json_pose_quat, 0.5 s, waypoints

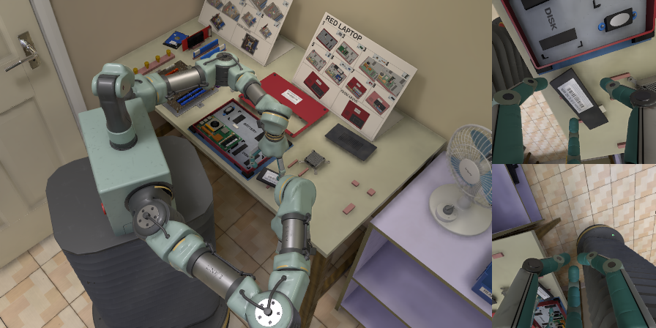R 346 -317 989, 0 0 -100, -92 39 0, 13, tips 0 -15 146, 13 7 146, -13 7 147. L 460 25 867, 0 1 -100, 83 56 0, 90, tips 0 53 146, 46 -27 147, -45 -26 147. Base. Camera -3 -848 2136, 24 57 -79, 93 -37 1
{"right": {"position": [0.346, -0.317, 0.989], "rotation": [0.001, -0.552, 0.834, -0.002], "gripper": 0.013, "thumb": [0.000, -0.015, 0.146], "index": [0.013, 0.007, 0.146], "middle": [-0.013, 0.007, 0.147]}, "left": {"position": [0.460, 0.025, 0.867], "rotation": [0.002, -0.468, -0.884, -0.003], "gripper": 0.090, "thumb": [0.000, 0.053, 0.146], "index": [0.046, -0.027, 0.147], "middle": [-0.045, -0.026, 0.147]}, "base": [0.000, 0.000, 0.000]}

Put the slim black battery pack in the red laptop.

{"right": {"position": [0.346, -0.317, 0.990], "gripper": 0.014, "index": [0.013, 0.008, 0.147]}, "left": {"position": [0.463, -0.015, 0.866], "rotation": [0.001, -0.439, -0.899, 0.000], "thumb": [0.000, 0.053, 0.147]}}
